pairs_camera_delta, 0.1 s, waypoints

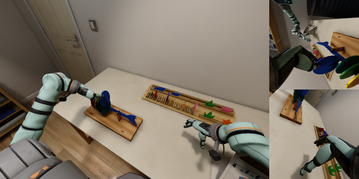R 264 206 468, 6 74 67, -35 -62 70, 81, tips 13 -11 103, 18 88 105, 3 89 106. L -186 36 562, 43 16 89, -84 -29 46, 1, tips 12 -33 105, 17 -46 106, 3 -46 106. Base. Head 30 37. Camera 1394, -5 -74 -67

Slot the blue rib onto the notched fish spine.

R: position x=+1 y=+0 z=+0 rotation rx=-0.3 ry=+0.0 rz=+0.0 thumb thumb_x=+0 thumb_y=+0 thumb_z=-1 index index_x=+0 index_y=+1 index_z=+0 middle middle_x=+0 middle_y=-1 middle_z=+0 | L: position x=-1 y=+4 z=+2 rotation rx=-0.2 ry=-0.1 rz=+0.2 grip=-1 thumb thumb_x=+1 thumb_y=-5 thumb_z=-1 index index_x=+0 index_y=+3 index_z=-1 middle middle_x=+0 middle_y=+2 middle_z=-1 | base forward=+1 left=+0 turn_left=+0.0 | head pan=-0.5 tilt=+0.0
